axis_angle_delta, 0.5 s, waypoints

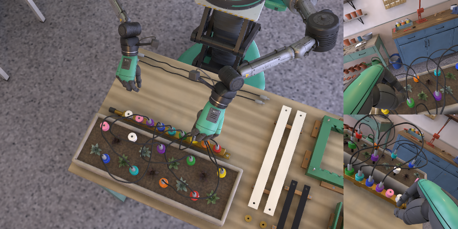R 561 -170 138, 10 22 -97, 99 2 11, 0, tips 15 39 125, 16 58 126, 6 44 74, -10 40 66, -22 39 59. L 690 112 279, 17 -32 -93, -98 -16 -13, 0, tips 15 -40 124, 16 -52 126, 7 -43 74, -10 -40 66, -21 -39 60. Base. Camera 1035 269 1413, -31 -20 -93, -39 92 -7

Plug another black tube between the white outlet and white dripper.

right position: -5.5 -2.9 -2.3; rotation: -1.00 0.07 -0.05 24.0; thumb: 0.1 0.9 -0.2; index: 0.2 -1.0 -0.2; middle: 0.0 0.0 -0.5; ring: 0.0 0.0 -0.4; little: 0.1 0.0 -0.3
left position: -6.9 7.3 -3.2; rotation: 0.99 -0.16 0.04 28.5; thumb: 0.0 -0.4 -0.2; index: 0.0 0.6 -0.2; middle: 0.0 0.0 -0.5; ring: 0.0 -0.1 -0.5; little: 0.0 -0.1 -0.5
base: 0.0 0.0 0.0
